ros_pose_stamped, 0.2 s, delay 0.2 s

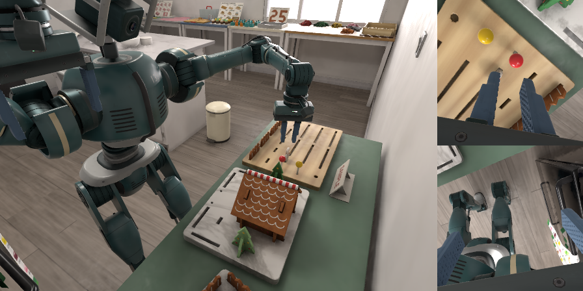R 270 -240 393, 0 0 -100, 0 -100 0, 110. L 434 316 142, 0 -1 -100, -82 -57 0, 24. Base. Camera 700 -355 573, -54 64 -55, 77 64 -1
right_pose: {position: {x: 0.2697, y: -0.2396, z: 0.3927}, orientation: {x: -1.000, y: 0.000, z: 0.000, w: 0.001}}
right_gripper: {position: 0.1100}
left_pose: {position: {x: 0.4338, y: 0.3159, z: 0.1423}, orientation: {x: 0.886, y: -0.464, z: 0.003, w: 0.003}}
left_gripper: {position: 0.0241}
base: {forward: 0.0000, left: 0.0000, turn_left: 0.000}

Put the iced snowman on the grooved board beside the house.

right_pose: {position: {x: 0.2696, y: -0.2394, z: 0.3927}, orientation: {x: -1.000, y: 0.000, z: 0.000, w: 0.001}}
left_pose: {position: {x: 0.4223, y: 0.3589, z: 0.1134}, orientation: {x: 0.758, y: -0.652, z: -0.001, w: 0.002}}
